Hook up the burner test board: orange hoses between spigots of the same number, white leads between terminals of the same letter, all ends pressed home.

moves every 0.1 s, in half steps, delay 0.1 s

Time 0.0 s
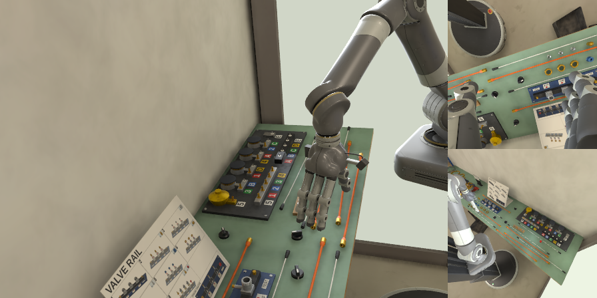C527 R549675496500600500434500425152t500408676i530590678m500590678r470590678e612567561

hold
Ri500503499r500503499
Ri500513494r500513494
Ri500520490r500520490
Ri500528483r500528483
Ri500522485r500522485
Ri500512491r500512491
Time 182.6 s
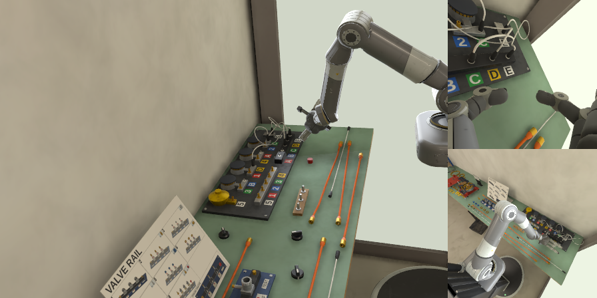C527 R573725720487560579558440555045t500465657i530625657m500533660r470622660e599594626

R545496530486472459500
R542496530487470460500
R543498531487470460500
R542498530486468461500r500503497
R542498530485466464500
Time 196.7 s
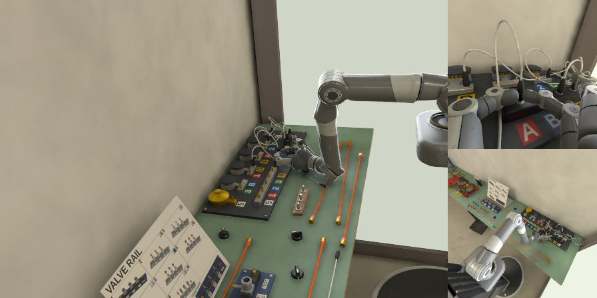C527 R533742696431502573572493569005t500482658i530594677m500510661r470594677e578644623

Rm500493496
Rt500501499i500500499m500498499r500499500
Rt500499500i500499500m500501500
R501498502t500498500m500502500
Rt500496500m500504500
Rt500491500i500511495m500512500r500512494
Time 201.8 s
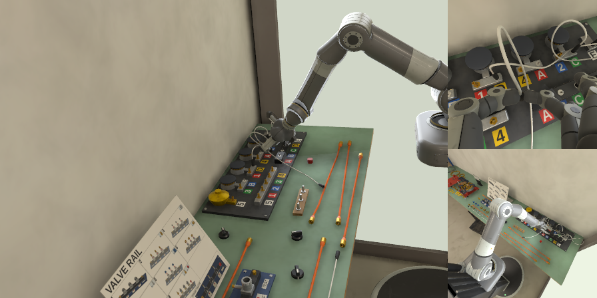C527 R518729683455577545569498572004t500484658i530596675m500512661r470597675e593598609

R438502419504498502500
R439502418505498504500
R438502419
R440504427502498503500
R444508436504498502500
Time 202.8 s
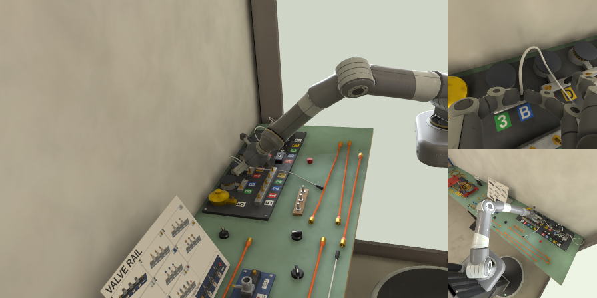C527 R490736654451573548568497574004t500484658i530594676m500512661r470595676e584622576

R500504500
hold
hold
Rt500524482i500508497r500508496
Ri500516492r500517491
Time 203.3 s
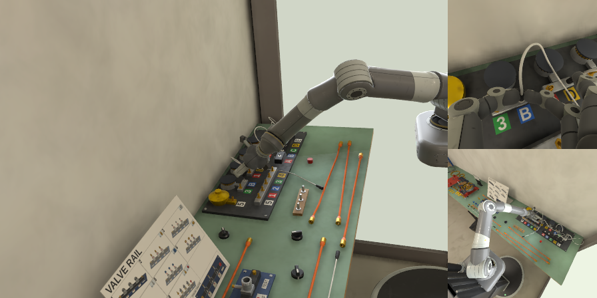C527 R490737654450572548568497574004t500484658i530596675m500512661r470596676e584622576

Ri500516492
Ri500510494
hold
hold
hold
hold
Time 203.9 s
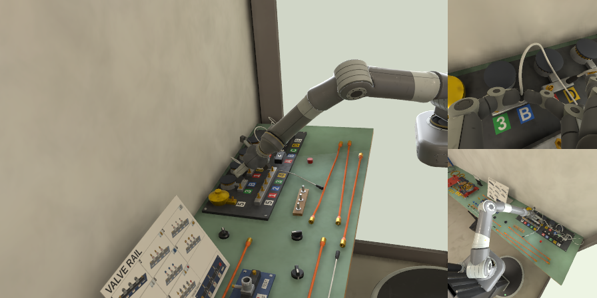C527 R490737654450572548568497574004t500484658i530612667m500512661r470611668e584622576

hold
R501506502
R503512501502498499500
R500512500
R500508500503500501500
R501506502
R500506500
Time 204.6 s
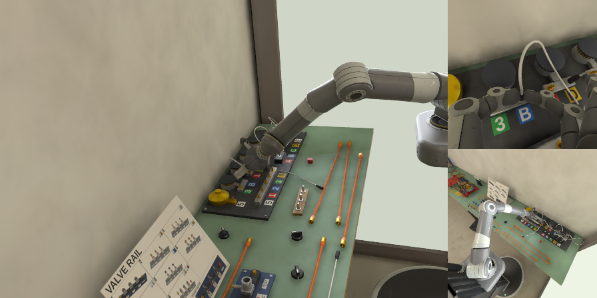C527 R490740655450572549567496574004t500484658i530612667m500512661r470612668e583625576

R500506500
R500508500
R500510500
R500512500
hold
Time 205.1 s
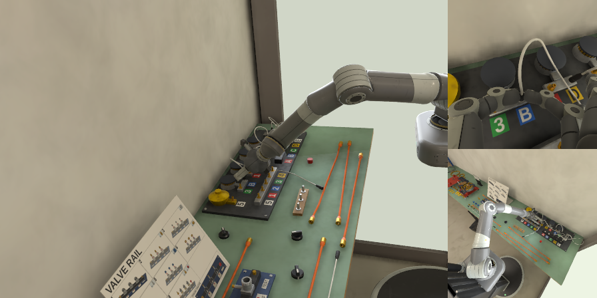C527 R490741655450571549567496574004t500484658i530612667m500512661r470612667e582626576

hold
hold
hold
R501504502498500501500
R501510502
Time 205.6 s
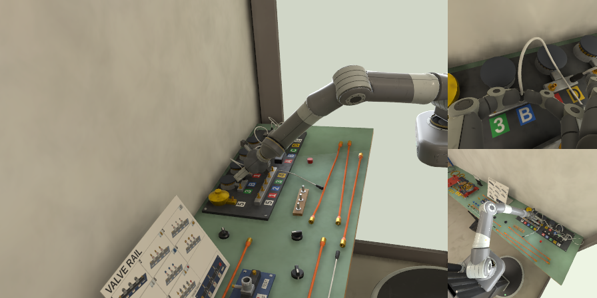C527 R490742655450571549567497574004t500484658i530612667m500512661r470612667e582626576

R501518502
R503522501
R501526502
R503526501
R503534501
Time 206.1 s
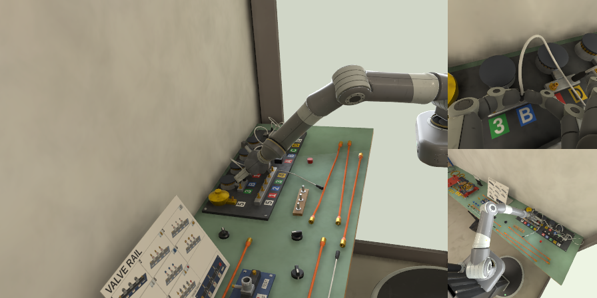C527 R490743655449571549567497574004t500485657i530612667m500512660r470612667e582627577

R500540500
R502544499
R503546501
hold
hold
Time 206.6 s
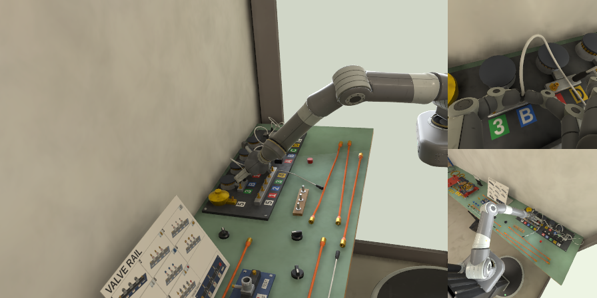C527 R490743655448570549567498574005t500485656i530612667m500513660r470612667e582627578

R503532501
R503518501
R501508502
R500498500
R500496500
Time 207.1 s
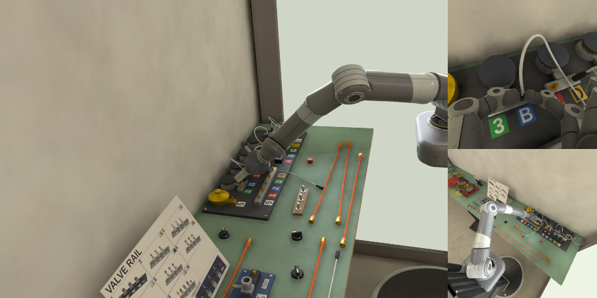C527 R490743655450572548567497574004t500485657i530612667m500512660r470612667e582626578

hold
hold
R498500501t500513492m500477485
R498502501t500500499m500499500
Rt500498500m500501500
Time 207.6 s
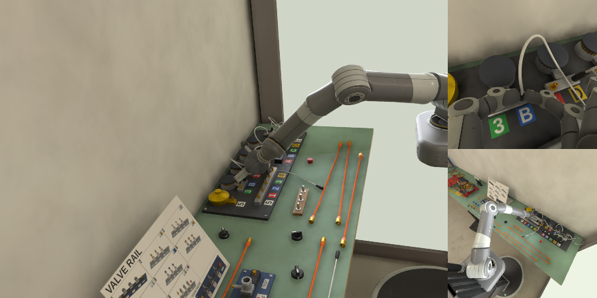C527 R490743655450571549567497574005t500484657i530612667m500512661r470612667e582626577

R500502500t500497500m500503500
R507492493t500496500m500503500
R516480484t500492500i500504497m500508500r500504497
R528464474t500485500i500508494m500516499r500508494
R540454463499500498500t500485501i500510493m500517499r500510492
R554450448495498493500t500489502i500508493r500508493
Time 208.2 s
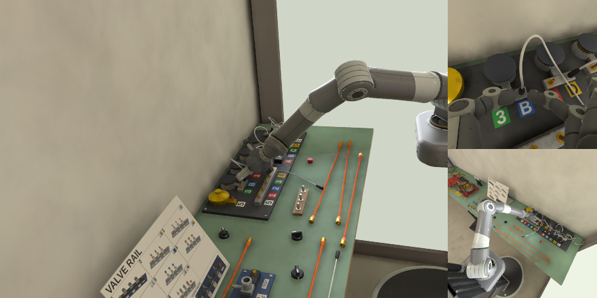C527 R495737650450572548567497574028t500473657i530617663m500524660r470617664e587617572

R567450438492494484500t500494501i500505495r500506495
R578456433484488472500i500503497m500502500e553402510
R583464434477484463500i500503498r500502498e551400543
R591474453474482458500e543414560
R597482468472482456500
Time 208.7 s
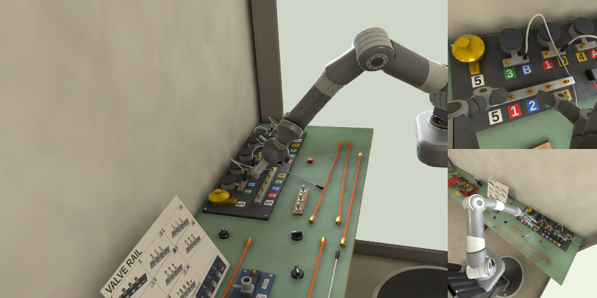C527 R515726632463587533558494581045t500465658i530625656m500533660r470624658e600592577

R599490486471484454500r500501499
R600496505473484453500
R601500523476484451500
R599506535479484451500
R589518534482486456500
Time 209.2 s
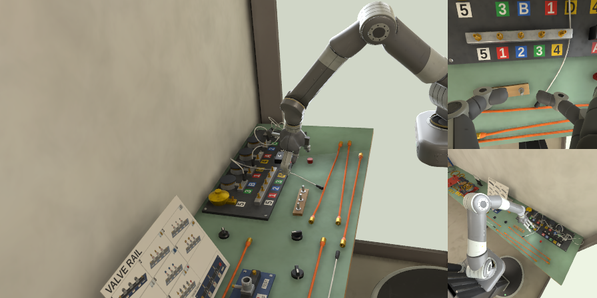C527 R544724632500600508541492591045t500465658i530625657m500533660r470625657e603585594

R576530530485488464500
R558534521489492473500
R540530512493496483500
R521518505496498491500
hold
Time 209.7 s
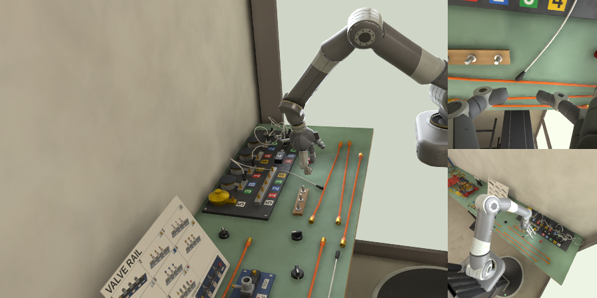C527 R561732638524597499531493595045t500465658i530625657m500533660r470625657e597591601

hold
R502500499
R502506499500502500500t500502499m500496500
R507530500500512500500t500503499m500495500
R516558499499522503500
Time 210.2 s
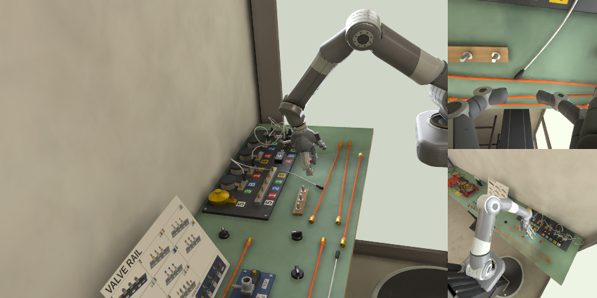C527 R561733638525597498533493594043t500465658i530625657m500531660r470625657e596593601

R518572498499526503500t500506500m500495500
R519572496499524503500m500495500
R515562497501514502500t500505500m500495500
R513550498t500504500m500495500
R508532497t500503500m500495500
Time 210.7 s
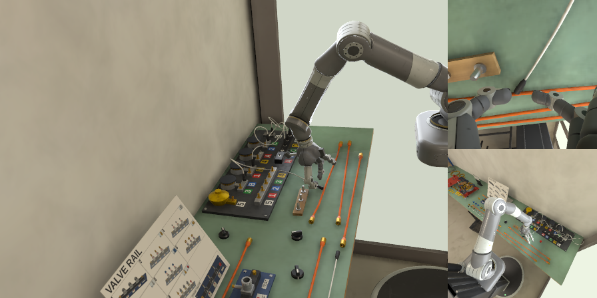C527 R566751637523597494550493587029t500471658i530625657m500524660r470625657e589603604

R504518499t500503500m500495500
Rt500504500m500495500
R503504501m500495500
Rt500504500m500495500
Rt500504500m500495500
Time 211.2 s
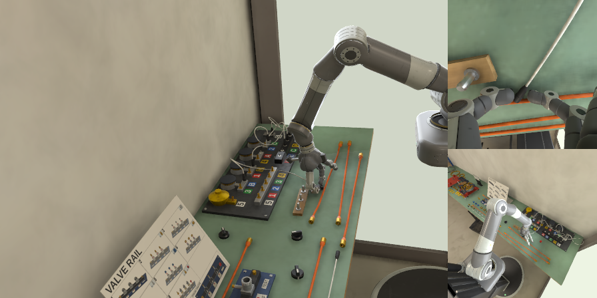C527 R566755636523597494550494587018t500476657i530625657m500517660r470625657e589604605

Rt500504500m500495500
R501502502500500500500t500504500m500495500
Rt500499501m500499500
Rt500501499i500499501m500498498r500498502
Rt500503498i500495504m500495496r500494505
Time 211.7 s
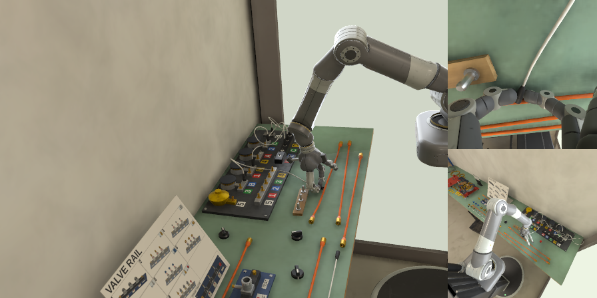C527 R566755636522597494550494587009t500479657i530625657m500512660r470625657e589604605

Rt500505498i500491508m500492496r500493506
Rt500504499m500494498r500492506
Rt500504499i500492506m500496499r500492506
Rt500505499m500495498r500492506
R500500500t500506498i500495503m500493497r500492505
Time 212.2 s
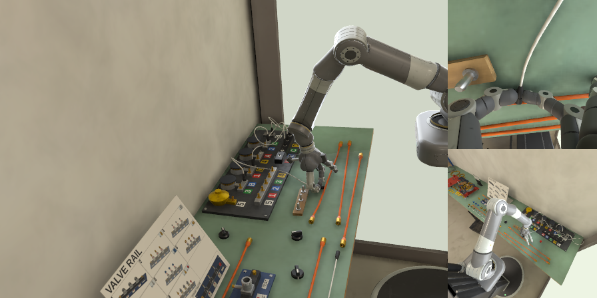C527 R567755637523597494550494587006t500480657i530617663m500509659r470614665e589604605

Rt500506498i500494504m500492497r500493505
Rt500507497i500493505m500491496r500495503
Rt500507497i500492505m500490495r500497502
Rt500508496i500492505m500489494r500497502
hold
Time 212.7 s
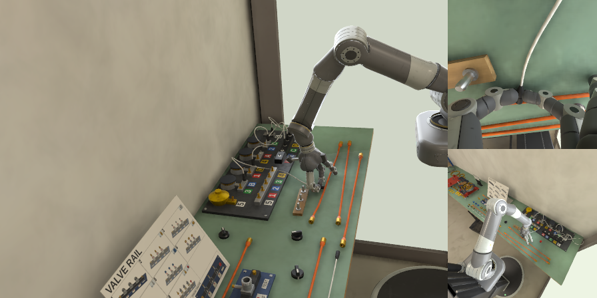C527 R567755637523597495550493586005t500481658i530614665m500509660r470606671e589604604

Rt500509495i500492505m500487493r500497502
R502500499
R502490499t500510495i500492505m500485492r500497502
R500476500t500511495i500492505r500496502
R499460503499502503500t500510495i500492505m500485491
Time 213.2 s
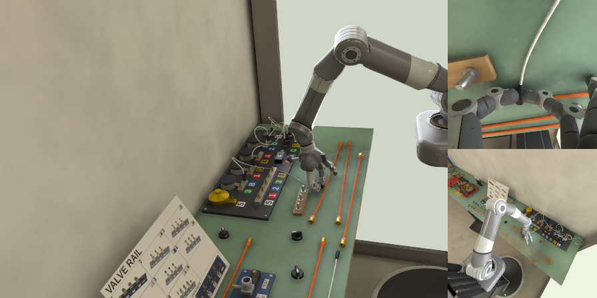C527 R567753637523597495550493587004t500482657i530608669m500509660r470602673e590602604

R500446507502502506500t500507497i500492505m500489494r500497501
R498430518505504511500t500504498i500491504m500492496r500496502
R496420534512508518500i500492504r500496502
R497412548517510525500r500496502
R496404558519510531500m500491495
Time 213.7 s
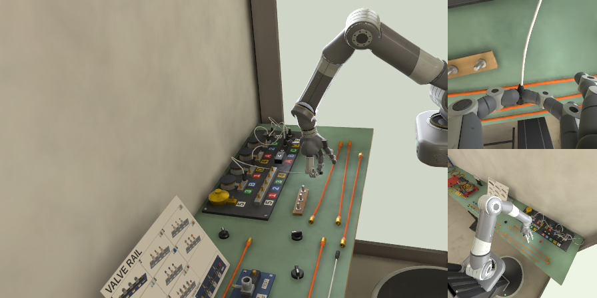C527 R566735642511599501555494584004t500482658i530596675m500509661r470596676e603584602

R494402562519512535500m500492496
R495402564520512537500m500492495
R493404565522510536500t500505497m500490494
R491410569522508536500t500506496m500489493
R486424579523508533500t500507496m500488492
